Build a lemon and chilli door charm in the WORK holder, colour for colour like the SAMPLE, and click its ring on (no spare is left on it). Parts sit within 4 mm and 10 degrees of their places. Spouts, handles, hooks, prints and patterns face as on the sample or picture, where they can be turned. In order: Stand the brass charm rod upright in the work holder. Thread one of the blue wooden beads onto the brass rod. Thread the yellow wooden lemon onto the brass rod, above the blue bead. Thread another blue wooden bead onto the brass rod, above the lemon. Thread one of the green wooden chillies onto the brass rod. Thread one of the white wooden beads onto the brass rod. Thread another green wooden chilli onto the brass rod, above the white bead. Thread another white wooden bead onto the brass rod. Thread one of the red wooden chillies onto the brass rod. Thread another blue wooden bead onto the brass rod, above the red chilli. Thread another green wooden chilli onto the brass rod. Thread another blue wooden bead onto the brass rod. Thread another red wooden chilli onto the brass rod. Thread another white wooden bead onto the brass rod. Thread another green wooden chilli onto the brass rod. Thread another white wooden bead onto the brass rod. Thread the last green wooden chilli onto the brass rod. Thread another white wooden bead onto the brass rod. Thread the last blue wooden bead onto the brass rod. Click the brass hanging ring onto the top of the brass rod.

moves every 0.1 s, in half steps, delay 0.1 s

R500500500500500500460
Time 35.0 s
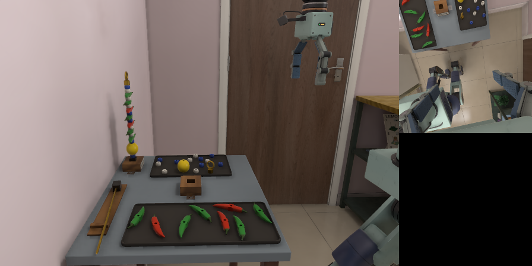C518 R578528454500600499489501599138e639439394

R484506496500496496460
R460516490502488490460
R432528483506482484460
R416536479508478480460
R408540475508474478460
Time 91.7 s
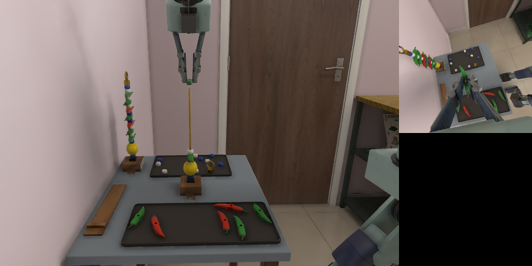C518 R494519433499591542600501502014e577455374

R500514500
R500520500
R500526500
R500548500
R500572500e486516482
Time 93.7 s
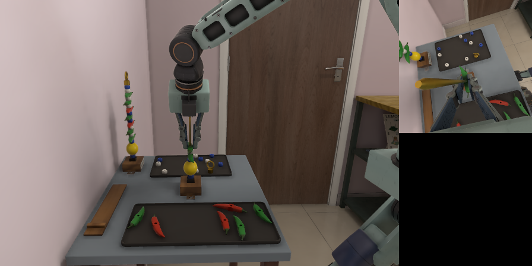C518 R494565433499591542600500502017e566467367

hold
hold
hold
hold
hold
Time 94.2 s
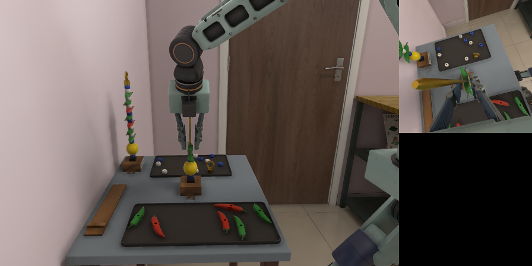C518 R494565433499591542600500502022e566467367

hold
R500486476
R504470454
R526460448500496500503
R550460464500492500500
R566476505500490500500
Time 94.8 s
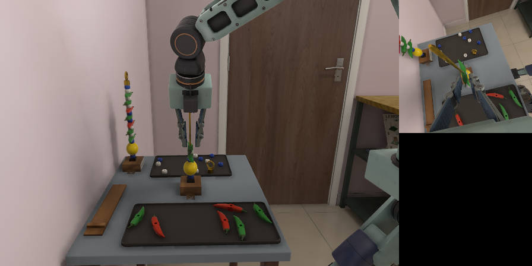C518 R496560425498591542600501503022e571463364

R568498543500490498500
R551520572500492498500
R531532586500492500500
R511542592500492500500
R497546590500492500500
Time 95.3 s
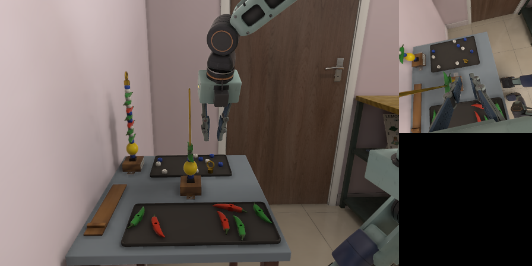C518 R511562439494591542599501513025e578455372

R487548588500492500500
R483548586500494500500
R479548586500494500500
R473548586500494500500
R471546586
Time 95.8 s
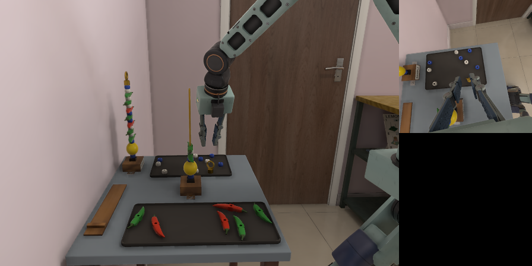C518 R507575463492591541598500519025e564464388

R467546586502496502500
R467544584502496502500
R467540582500496502500
R473532574
R480522558
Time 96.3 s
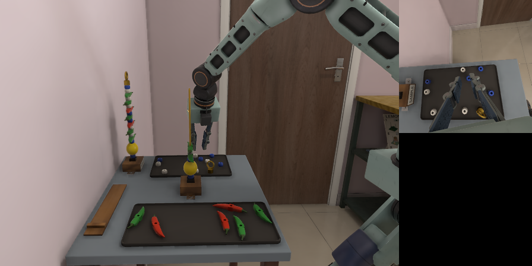C518 R498587486491591541598499522025e554477406

R488510530
R496502510
hold
hold
R500514500
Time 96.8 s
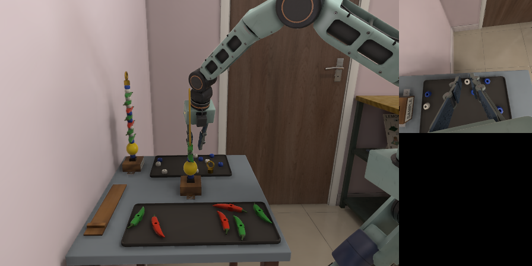C518 R496589492491590542597500522025e553480409

R500530500
R500532500
R500524498
R500512498
R500506500500500500486
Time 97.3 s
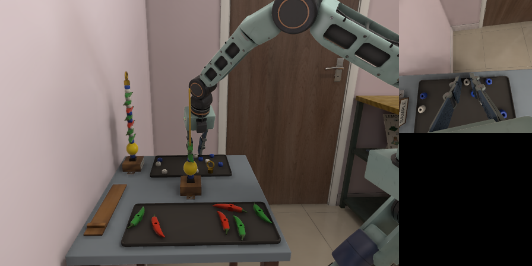C518 R496595492491590542597500522025e552483410

R500502500
R500502500
hold
hold
R500472496
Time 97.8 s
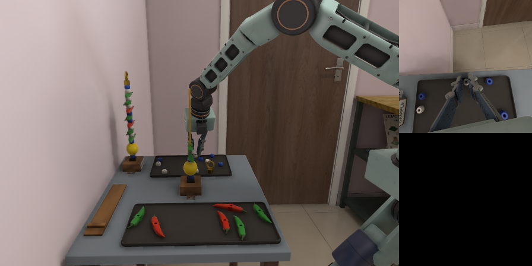C518 R496595492490590542597500522016e551483410

R502440492500498500500
R504412476
R506404462500496500500
R508400454
R508400452500498498500
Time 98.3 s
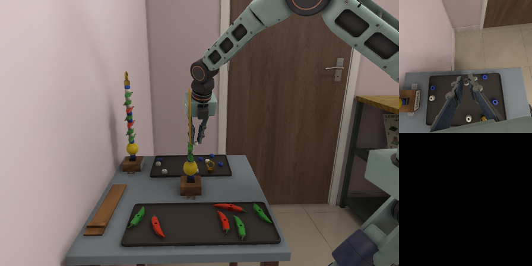C518 R497576486489590542597501525016e560469402

R506404446500498498500
R502408440500498498500
R497412434
R493418428500498498500
R489422422
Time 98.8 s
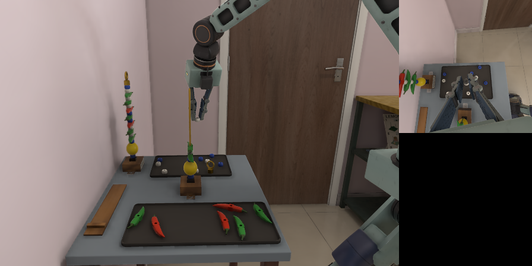C518 R498551470488590541596500526016e572457390

R489424420
R491426420
R491428418
R489430416
R489430418
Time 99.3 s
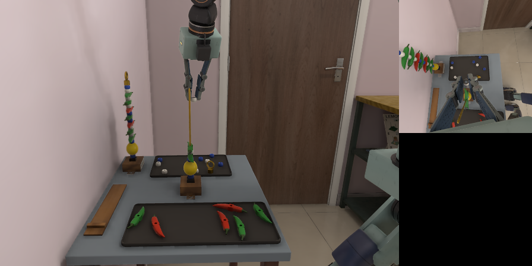C518 R496531448488590541596500527016e582451381

R491440428
R494454444
R496476470498500500500
R498492490
hold
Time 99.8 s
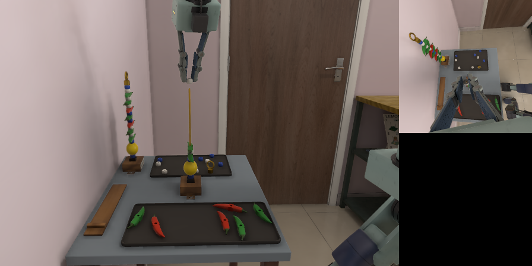C518 R494518433489591541596500527016e585450378

hold
R500508500
R500516502
R500518500
R500522500
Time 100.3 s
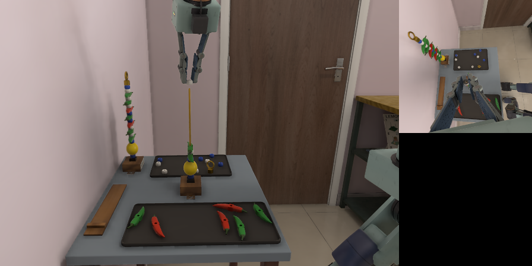C518 R494521433489591541596500527016e585450378

R500538500
R500560500
R500578500
R500590500
R500598500
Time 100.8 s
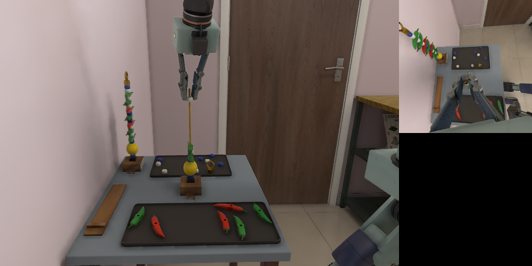C518 R494536433489591541596500527016e581452377

R500596500
R500590500
R500580500
R500556500
R500530498
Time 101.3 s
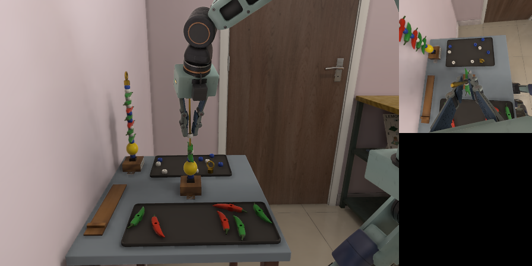C518 R494560434489591541596500527016e573458374

R500510498
hold
hold
R500500500500500500510
hold
hold
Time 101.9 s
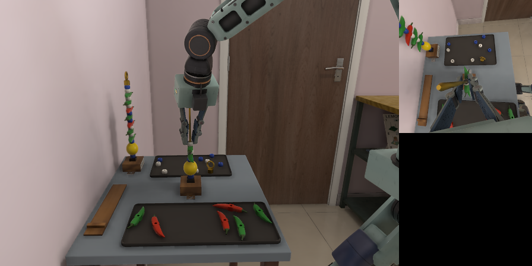C518 R494562433488591541596500527018e573458374

hold
hold
hold
R506488480
R512476456500500500496
R511474430500498500500
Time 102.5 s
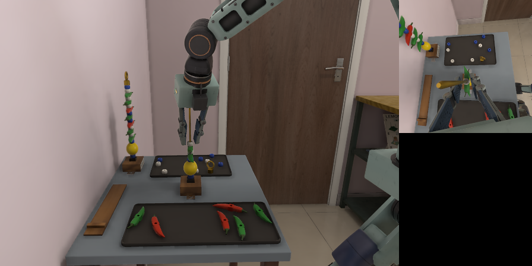C518 R494560430488591541596500527026e576457372

R501486416500498500500
R485510412500498500500
R473536416500498500500
R465552426500496498500
R461560432
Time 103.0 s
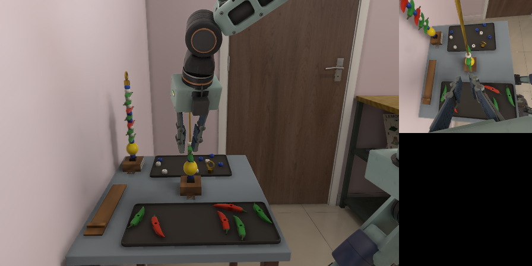C518 R491562409487590541596500529022e575461363

R459566438
R456570444500498502500
R456572448
R458570450
R464560458
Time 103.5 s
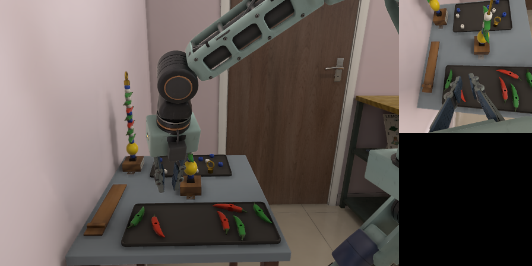C518 R480580393487590541595500531022e563476354

R472546466
R486524482
R496508494
hold
hold
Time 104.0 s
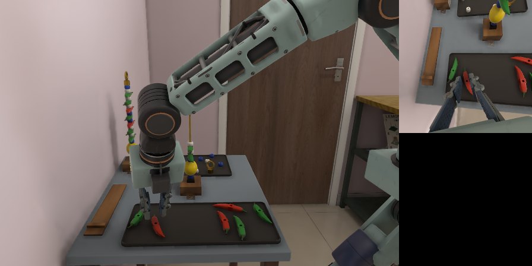C518 R475589387486590541595500531022e560483352

R500514502500498500500
R500528500
R500532500
R500522500
R500512500
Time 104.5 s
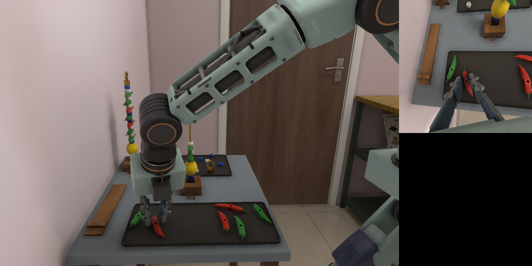C518 R475594387486590541595500532022e558485351

R500506500498500500487
hold
R500502502
hold
hold
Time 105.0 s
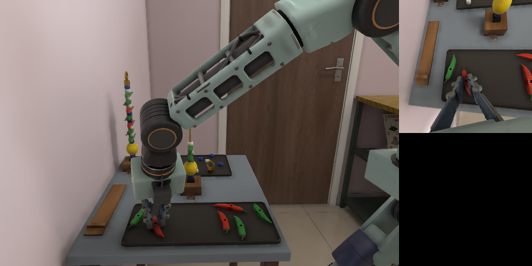C518 R475595387486590540595501532014e558486352

R500472502502500500494
R502440506502500500504
R504414520500502500500
R506408536500506500500
R506404548500508500500
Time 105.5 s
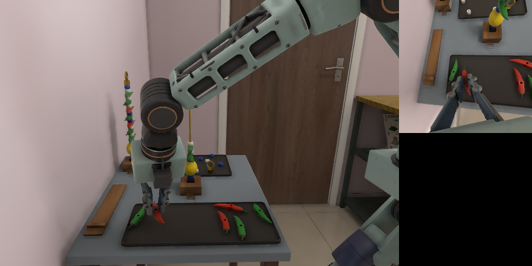C518 R475582390486590541595501531014e562477355

R506404552500508498500
R508404554500508498500
R508406552500508500500
R508406552500508500500
R508408554500510500500
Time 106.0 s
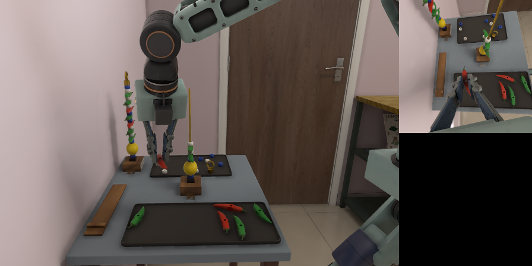C518 R477556404489591541597501523014e568466364

R510410554502512500500
R514410554502512498500
R518410556500512498500
R524414558500512500500
R533420562500514500500
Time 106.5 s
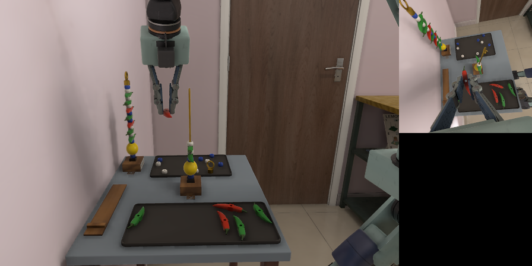C518 R481531419494591542599500513014e571460372

R543432562502514500500
R550460554502512500500
R552486540500510500500
R532500520500506498500
R510502506
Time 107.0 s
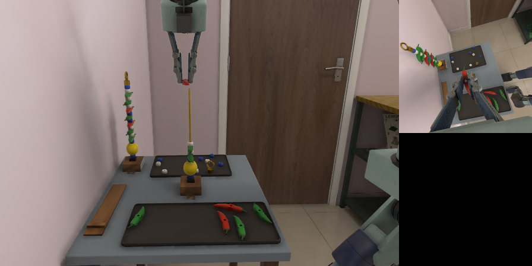C518 R494519433498591542600501502014e578454377

hold
hold
R500506500
R500512500
R500518498
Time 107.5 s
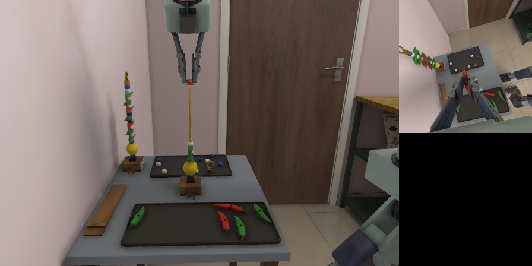C518 R494520433499591542600500502014e577455376

R500522498
R498538500
R500558500
R500576500
R500586500
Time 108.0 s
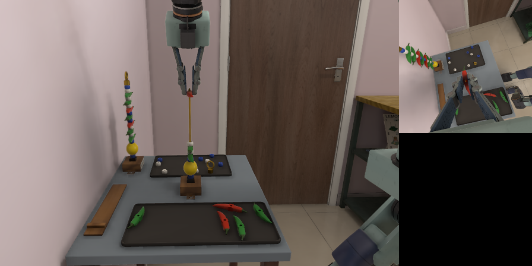C518 R494531433499591542600500502014e576456375

R500588500
R500588500
R500580500
R500570500
R500546500
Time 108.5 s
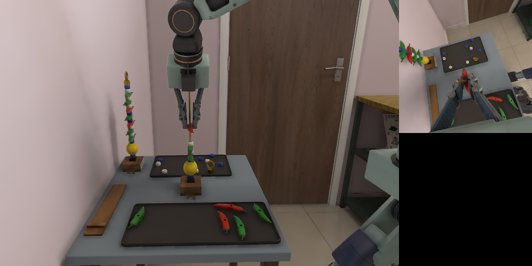C518 R494554433499590543600500502014e570461373

R500524500
R500508498
hold
hold
R500500500
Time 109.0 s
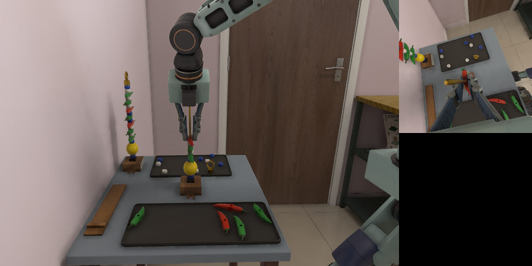C518 R494559433499590543600500502014e569462372

R500500500500500500510
R500500500500500500508
hold
hold
hold
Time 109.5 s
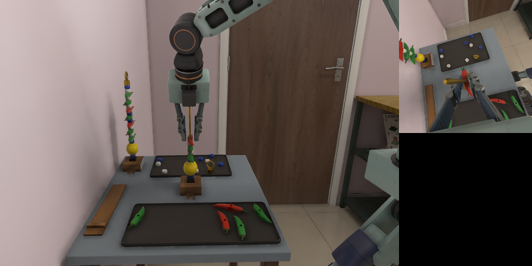C518 R494559433499591543600500502022e569462372

hold
R500486474
R506470450500500500503
R532466446
R564478465
R576500507
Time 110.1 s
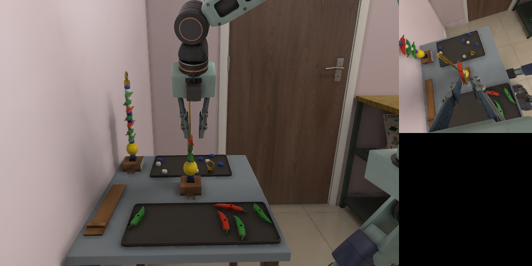C518 R501553423499590543600501502025e578456368

R574524547
R557542576
R541550588
R527554594
R517556592
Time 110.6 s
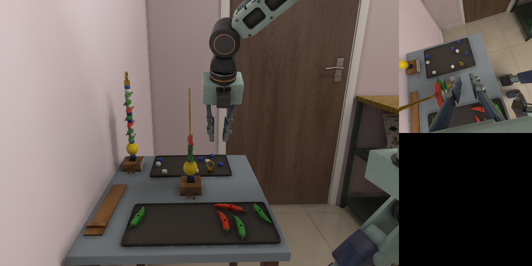C518 R515564442499591542600500502025e579454375

R511560590
R507562590
R507566586
R507568580500498502500
R505562566
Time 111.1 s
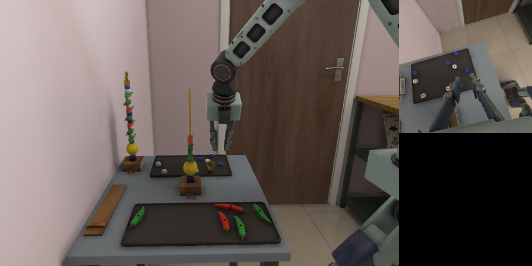C518 R517582466499591542600500502025e565463389

R508554550
R506532524
hold
hold
hold
